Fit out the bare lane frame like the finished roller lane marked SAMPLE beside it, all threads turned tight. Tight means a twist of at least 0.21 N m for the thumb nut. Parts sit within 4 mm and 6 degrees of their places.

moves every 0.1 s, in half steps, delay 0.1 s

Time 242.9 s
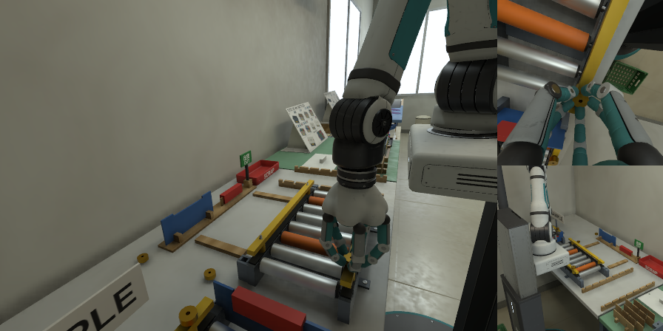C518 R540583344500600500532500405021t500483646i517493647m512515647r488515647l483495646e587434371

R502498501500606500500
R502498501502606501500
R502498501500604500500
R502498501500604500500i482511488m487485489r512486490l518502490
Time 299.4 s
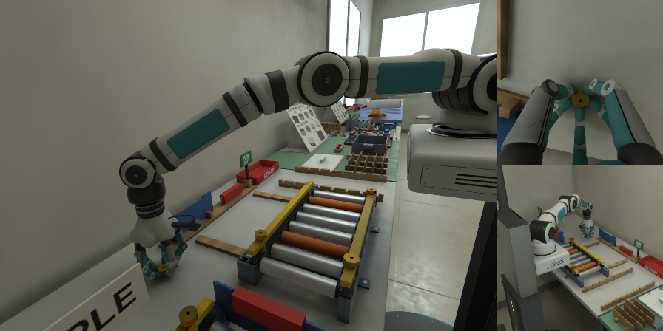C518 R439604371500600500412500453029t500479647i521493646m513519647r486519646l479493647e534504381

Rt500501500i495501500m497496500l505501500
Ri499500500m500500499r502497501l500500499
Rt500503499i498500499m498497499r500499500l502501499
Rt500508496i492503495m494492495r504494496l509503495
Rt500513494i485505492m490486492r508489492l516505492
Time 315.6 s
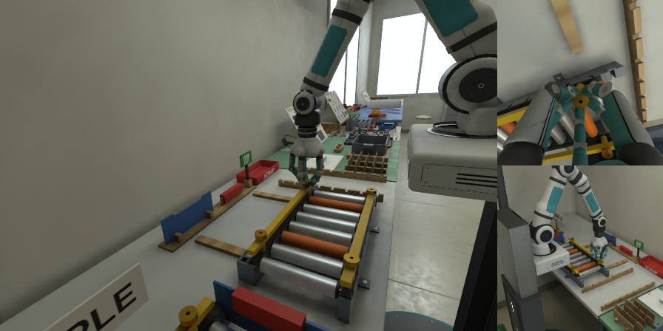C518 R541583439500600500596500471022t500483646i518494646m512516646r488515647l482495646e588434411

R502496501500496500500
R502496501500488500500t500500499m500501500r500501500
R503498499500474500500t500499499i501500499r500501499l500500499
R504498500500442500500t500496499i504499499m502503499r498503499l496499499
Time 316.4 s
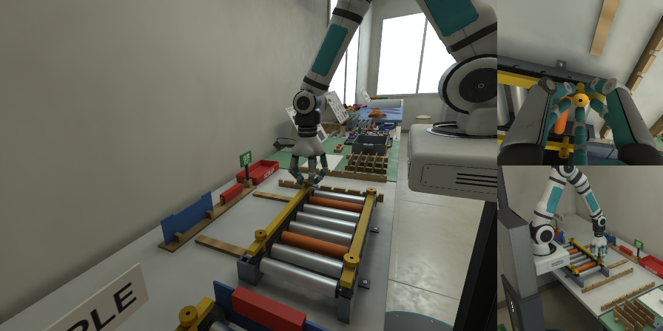C518 R542582439500600500591500541035t500474646i524492647m515521646r485520646l477493646e588433411

R504498502500392500500t500501500i499500500
R504498502500392500500
R503498499500392500500
R503500499500392500500
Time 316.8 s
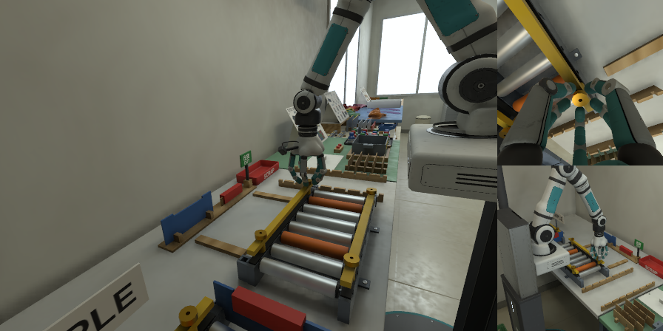C518 R542582439500600500535500594034t500475647i524492647m515520647r485521646l476492646e588433411

R504500502500392500500
R504498502500392500500
R504498502500392500500
R502498501500392500500
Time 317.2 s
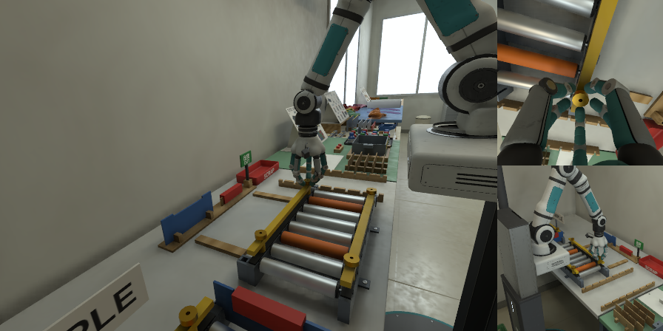C518 R542582439500600500457500591034t500475647i524492647m515520647r485521646l476492646e588433411

R502500501500392500500
R502498501500392500500
R502498501500392500500
R502498501500392500500
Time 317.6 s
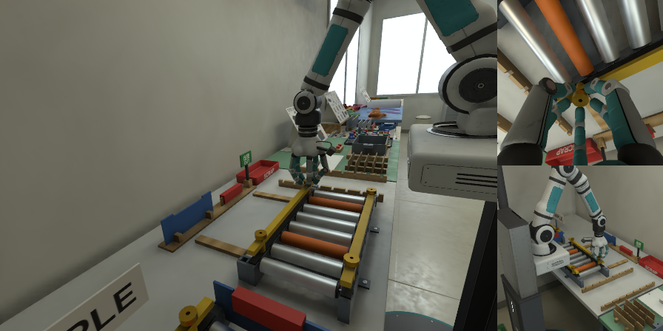C518 R542582439500600500406500533034t500475647i524492647m515520647r485521646l476492646e588433411

R502500501500392500500
R502500501500392500500
R502498501500392500500
R502498501500394500500
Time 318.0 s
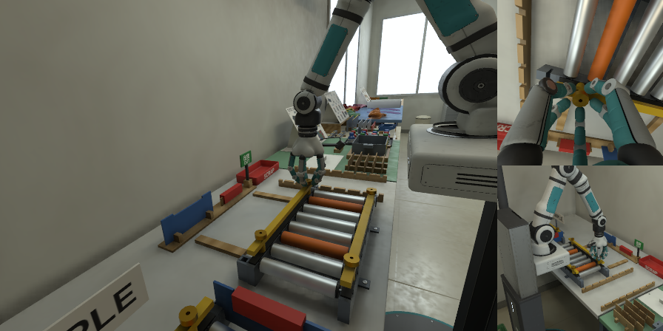C518 R542582439500600500410500456034t500475647i524492647m515520647r485521646l476492646e588433411

R502498501500394500500
R502498501500392500500
R502498501500392500500
R503500499500392500500
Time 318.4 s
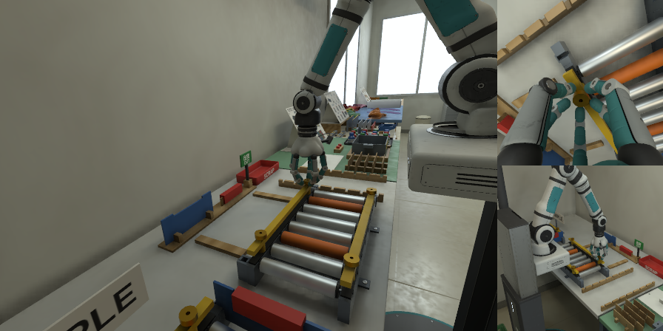C518 R542582439500600500468500405034t500475647i524492647m515520647r485521646l476492646e588433411

R503500499500392500500
R503498499500392500500
R502498501499392502500
R503498499499412502500
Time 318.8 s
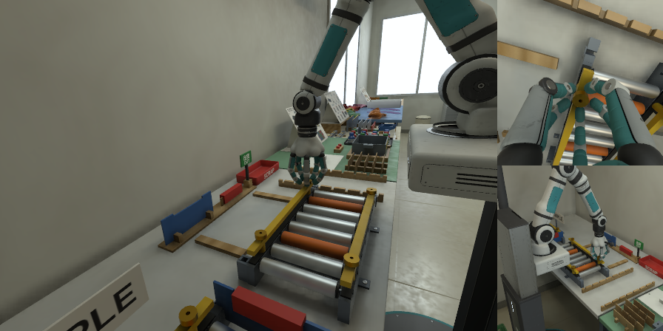C518 R541582439500600500545500411034t500475647i524492647m515520647r485521646l476492646e588433411

R503498499500454500500
R502498501500486500500
hold
hold
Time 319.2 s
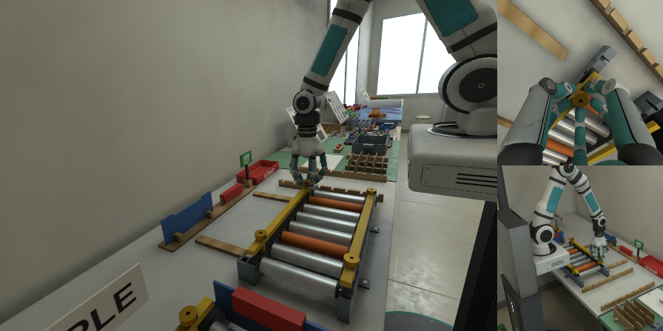C518 R541582439500600500570500429034t500475647i524492647m515520647r485521646l476492646e588433411

Rt500503500i497501500m498497500r502498500l503501500
R504498500502502501500t500505500i495502500m497495500r503497500l504501500
R504498500502506501500t500505500i495502500m497495500r503496500l505501500
R502500501500518500500t500505500i495502500m496495500r503496500l505501500
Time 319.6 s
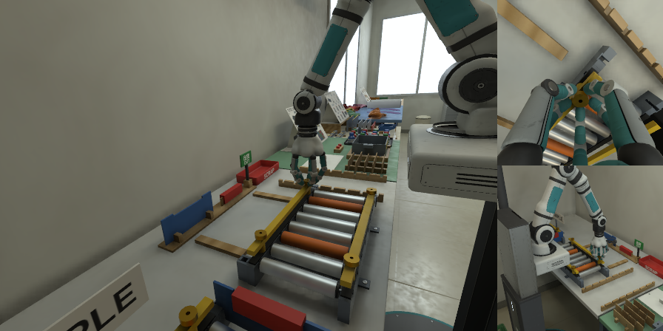C518 R542582439500600500569500428028t500479647i521493647m513518647r487519646l479493647e588433411

R502500501500552500500t500501500i494502500m499499499r503496500l505502500
R502500501500588500500i499500500r499500500l505502500
R502498501499606502500t500503498i496502497m496495497r502496498l504501498
R504500502499608502500t500509496i489504493m492489494r506490494l510503494
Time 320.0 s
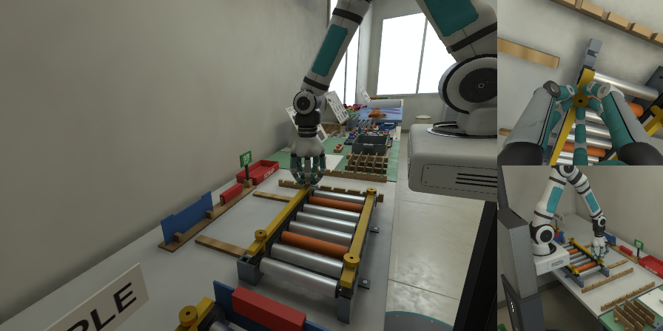C518 R542582439500600500530500405026t500480647i519493648m513517647r488518647l482495648e588433411

R504500502500610500500t500513494i482507490m487484490r511485491l516504490
R502498501500610500500t500513494i481507489m487483489r511485490l518505489
R503498499500610500500
R502498501500608500500t500512493i482508489r511486490l518504489
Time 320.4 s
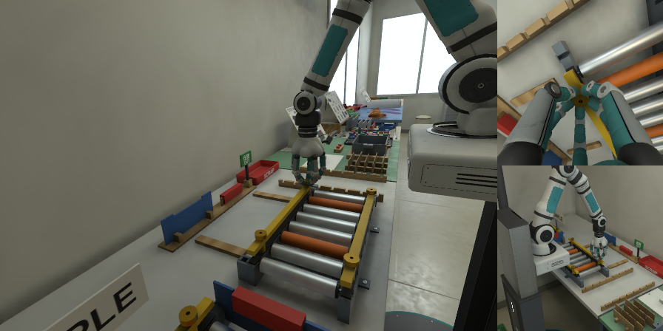C518 R542583439500600500453500412021t500483646i517492647m512515647r488515646l483496646e588433411

R502498501499608502500i483509489
R502498501499610502500
R502498501500610500500m486484488l517503490
R502498501500610500500
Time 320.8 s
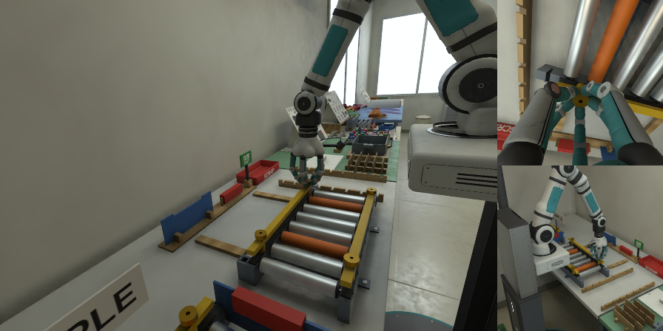C518 R542583439500600500404500473021t500483646i517492647m512515647r489515646l483496646e588433411

R502498501500610500500
R502498501499610502500
R502498501499608502500
R502498501500608500500
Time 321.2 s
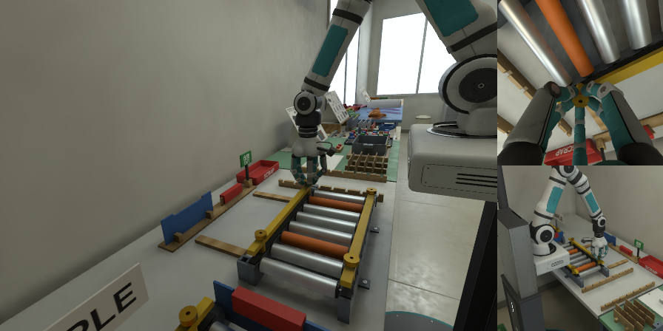C518 R542583439500600500414500550021t500483646i517493647m512515647r488515646l483496646e588433411

R502498501500606500500
R502498501500606500500
R502498501500608500500i484510489l517502490
R502498501500608500500
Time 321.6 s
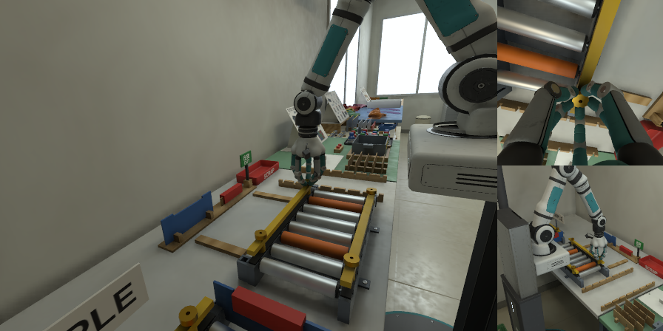C518 R542583439500600500474500597021t500483646i517493647m512515647r488515646l483495646e588433411

R502498501500608500500
R502498501500610500500
R502498501500610500500
R504498502499610502500
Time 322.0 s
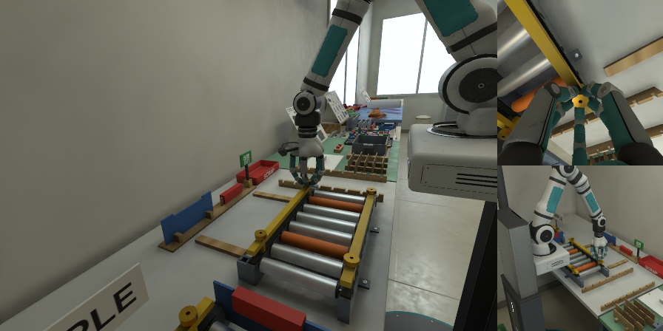C518 R542583439500600500552500586021t500483646i517493646m511515647r488515646l483495646e588434411

R504498502499610502500
R502498501500610500500
R502498501500608500500i484509490r513487490
R502498501500608500500
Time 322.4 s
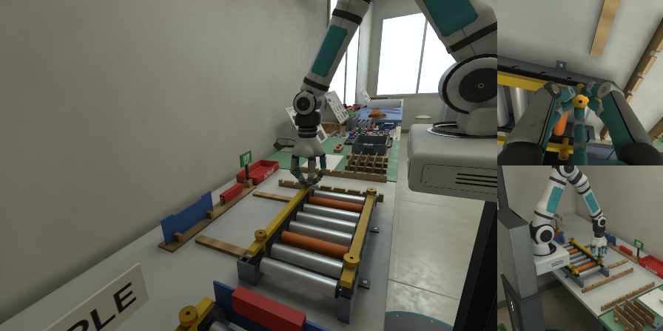C518 R541583439500600500598500522021t500483646i517493646m511515647r488515646l483495646e588434411

R504498502500594500500
R502498501500552500500
R502498501500516500500
Rm487482487r513487490l517503491
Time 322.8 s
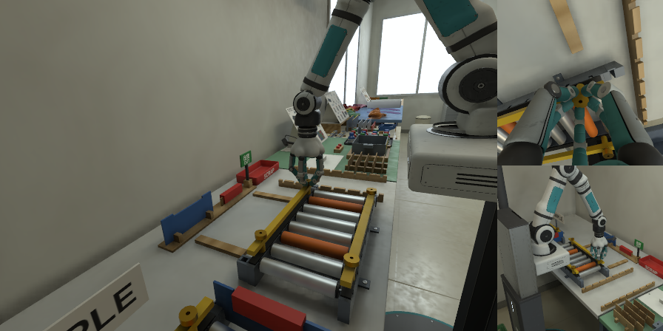C518 R541583439500600500595500470021t500483646i517493646m511515647r488515646l483495646e588434411

hold
Rt500507496i490505495m492489493r508492495l510502495
Rt500501499i498501499m498498499r501499499l502500499
Rt500499500i501500500m500501500r500501500l499500500
R503496499
R503496499500494500500t500499500m500500499r500500499
R504498500500484500500i501500499m500500499r500500499l499499499
R504498500500464500500t500496499i503499499m502503499r498503499l496498499
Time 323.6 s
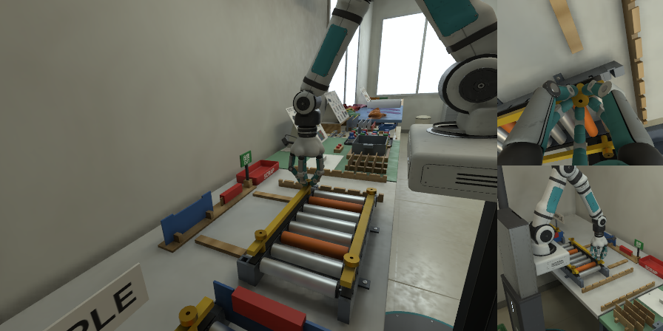C518 R541582439500600500596500471025t500480646i519492647m512517647r487517647l481495647e588433411

R503498499500432500500t500495500i504499500m503504500r497504500
R503498499500404500500i503499500m502503500r498503500l497499500
R504498502500394500500i502500500r500501500
R504496502500392500500r501500500l499499501
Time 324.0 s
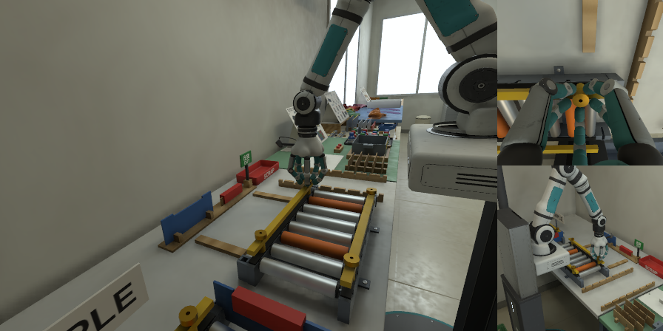C518 R542582439500600500599500517034t500476646i522492646m514520647r484520646l477493646e588433411

R504496502499392502500i501501500r501500501
R503498499499392502500
R504500500500392500500
R504500502500390500500
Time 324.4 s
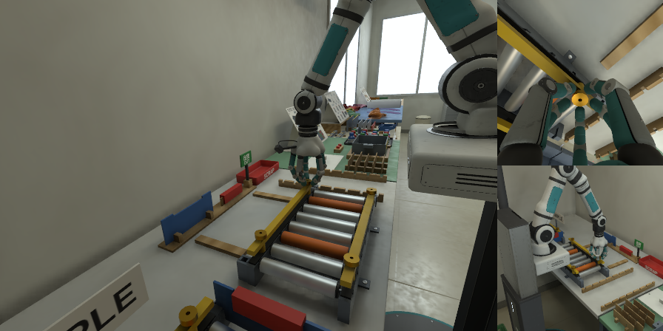C518 R542582439500600500557500582034t500475646i523492646m515520647r485520647l476492647e588433411

R502498501500390500500
R502498501500392500500
R502498501500392500500
R504498502500392500500
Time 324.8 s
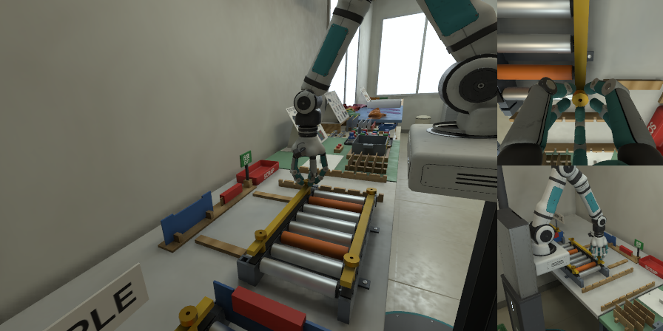C518 R542582439500600500481500598034t500475646i523493646m515520647r485520647l476492647e588433411

R504498502500392500500
R502500501500392500500
R502500501500392500500
R502498501500392500500
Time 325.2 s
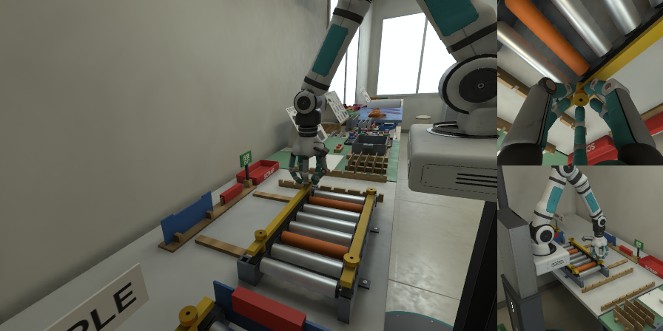C518 R542582439500600500416500555034t500475646i523493646m515520647r485520647l476492647e588433411

R502498501502392501500
R502498501502392501500
R503498499500390500500
R502498501500390500500
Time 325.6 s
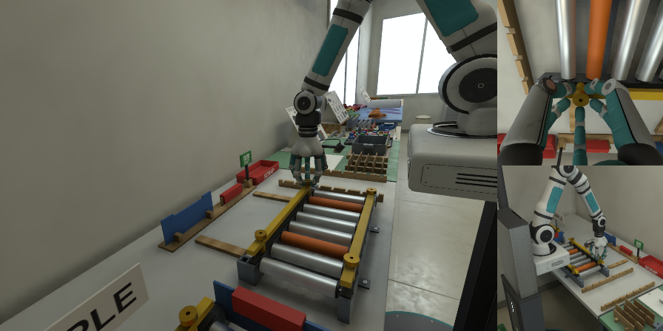C518 R542582439500600500402500479034t500475646i523493646m515520647r485520647l476492647e588433411

R502500501500392500500
R502500501500392500500
R502498501500392500500
R502498501500392500500
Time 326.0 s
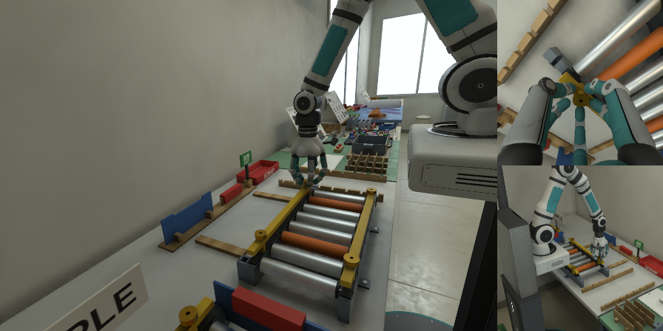C518 R542582439500600500447500415034t500475646i523493646m515520647r485520647l476492647e588433411

R503498499502392501500
R503500499502392501500
R503498499500392500500
R502498501500392500500
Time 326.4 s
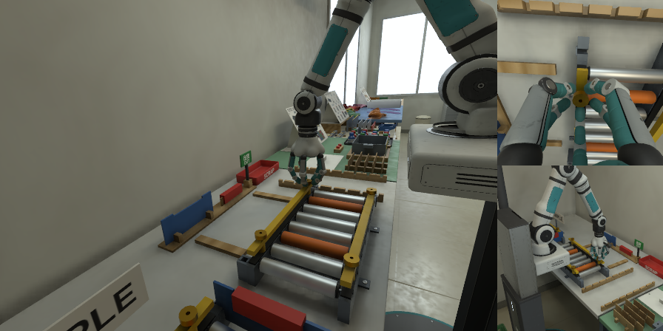C518 R542582439500600500524501403034t500475646i523493646m515520647r485520647l476492647e588433411

R502498501500424500500
R503500499500466500500
hold
hold
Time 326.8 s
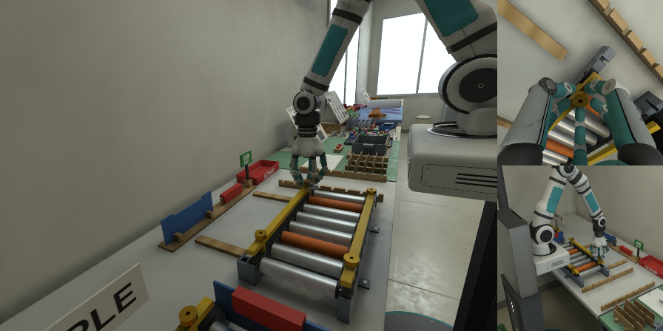C518 R541583439500600500571500429034t500475646i523493646m515520647r485520647l476492647e588433411

Rm500499500r501499500
R504498502500502500500t500504500i497501500m498497500r503496500l504501500
R504498502500506500500i496501500m497496500r504495500l505502500
R502498501500518500500t500505500i496501500m497496500r504495500l505502500
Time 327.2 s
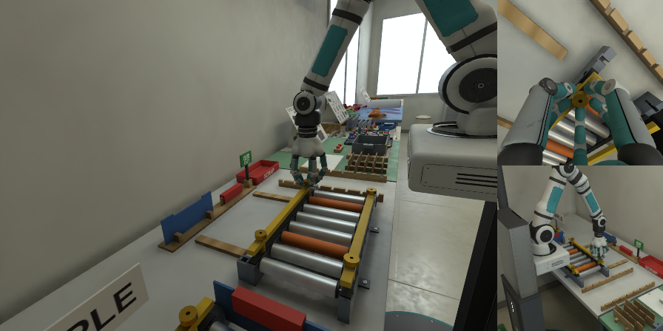C518 R542583439500600500570500429030t500477646i522493646m514519647r487518647l478493647e588434411

R502498501500552500500t500505500i496501500m497496500l505502500
R502498501500588500500t500505500i496501500m500499500r500499499l505502500
R502498501499606502500t500499500i495502500l501500500
R502498501499610502500t500504497i494502497m495494496r505491495l507501496
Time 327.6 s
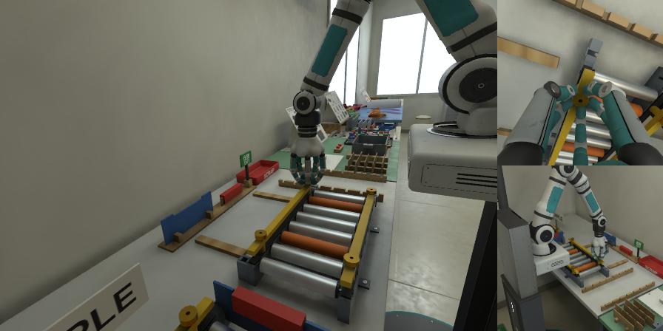C518 R542582439500600500531500405025t500481647i519494647m513517647r489518648l482495648e588433411

R504500502500610500500t500509494i488505492m490488492r510485491l513503492
R504500502500608500500t500513493i482507488m487484489r513481488l519505488
R504498502500608500500i483507489l518505489
R504496502500610500500m488485490
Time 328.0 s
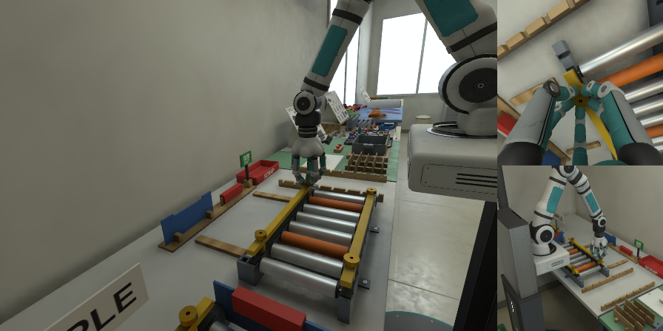C518 R542583439500600500454500411021t500482645i517492646m512515646r489515647l483496646e588434411

R502496501500610500500i484508490l517504490
R502496501500610500500
R504496502500610500500i484509490r512483489
R504498500500610500500
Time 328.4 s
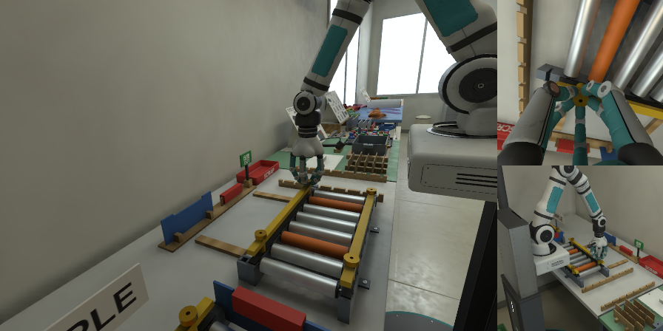C518 R542583439500600500404500472021t500482646i517492646m512515646r489515647l483496646e588434411

R503496499500608500500
R502496501500608500500l517503490
R502498501499610502500
R503496499499608502500i485510490
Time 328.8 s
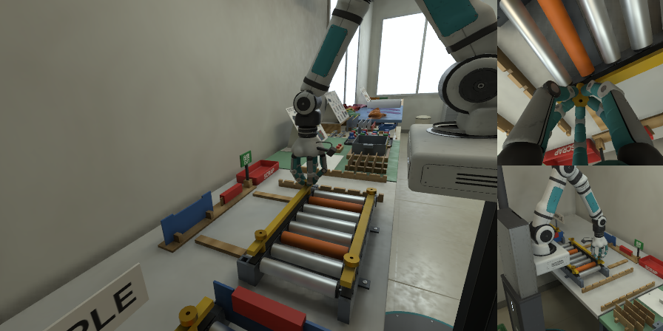C518 R542583439500600500413500549021t500482646i517492646m512514646r489515647l483495646e588434411

R502496501500606500500
R502496501500606500500
R502496501500608500500
R502496501500610500500
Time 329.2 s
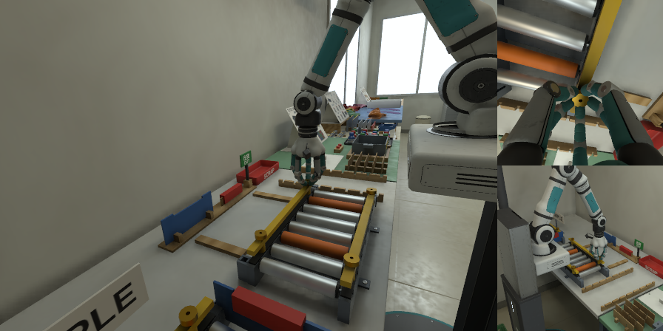C518 R542583439500600500473500596021t500482646i517492646m512514646r489515647l483495646e588433411

R502496501499610502500
R502496501499608502500
R502496501500608500500i485510490r513484488l518502490
R500496500500610500500
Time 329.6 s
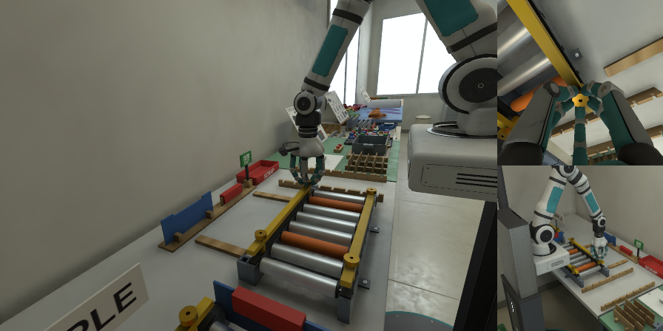C518 R542583439500600500551500586021t500482646i517492646m512514646r489515647l483495646e588433411

R502496501500610500500
R501496503500610500500
R501496503500610500500
R501496503501610503500
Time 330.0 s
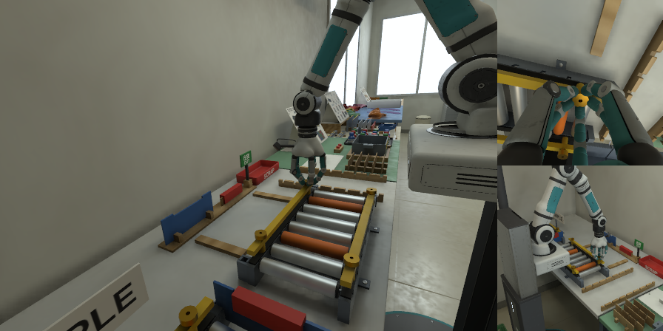C518 R542583439501600500597500523021t500482646i517492646m512515646r489515647l483495646e588434411

R501496503501592503500
R501496503500552500500
hold
hold
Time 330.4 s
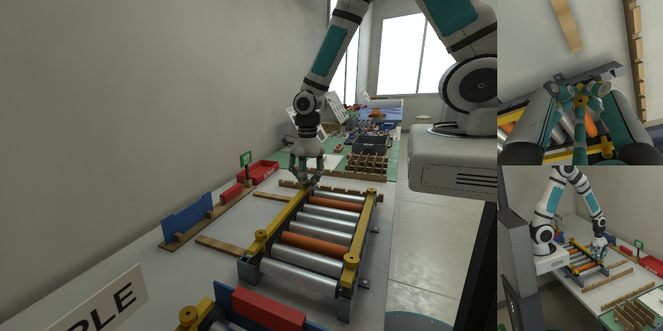C518 R542583439500600500595500470021t500482646i517493646m512515646r489515647l483495646e588434411

Rt500510495i487508492m489488491r512486489l515502492
Rt500504498i495504497m495495497r505494496l506501497
Rt500499500i501500500m501500500r500500501l499500500
R502494501502494501500r500501500
R502496501500486500500t500499500i501500500m501500500
R504496502500472500500t500499500m500500499r500500499l500499500
